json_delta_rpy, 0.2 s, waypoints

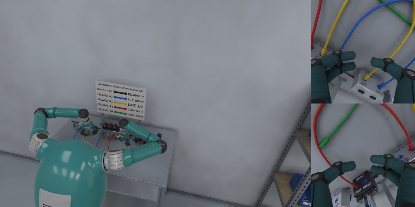R 428 -167 102, 25 8 -97, 56 80 21, 26, tips 0 -22 129, 12 21 131, -12 21 130. L 438 112 102, 19 -6 -98, -51 85 -15, 27, tips 0 22 130, 12 -21 130, -12 -21 131. Base. Camera -813 -580 1258, 84 13 -52, 20 -98 8

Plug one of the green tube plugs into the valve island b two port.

{"right": {"position": {"x": -24.7, "y": 41.4, "z": -4.8}, "rotation": {"roll": 1.2, "pitch": 1.6, "yaw": -13.4}, "thumb": {"thumb_x": 0.0, "thumb_y": -0.7, "thumb_z": -0.1}, "index": {"index_x": 0.0, "index_y": 0.0, "index_z": 0.1}, "middle": {"middle_x": 0.0, "middle_y": 0.1, "middle_z": -0.1}}, "left": {"position": {"x": -22.4, "y": 48.3, "z": 0.2}, "rotation": {"roll": -1.6, "pitch": -1.6, "yaw": 11.2}, "thumb": {"thumb_x": 0.0, "thumb_y": -0.1, "thumb_z": 0.0}, "index": {"index_x": 0.0, "index_y": -0.3, "index_z": 0.2}, "middle": {"middle_x": 0.0, "middle_y": 0.1, "middle_z": 0.1}}, "base": {"forward": 0.2, "left": 0.0, "turn_left": 0.0}}
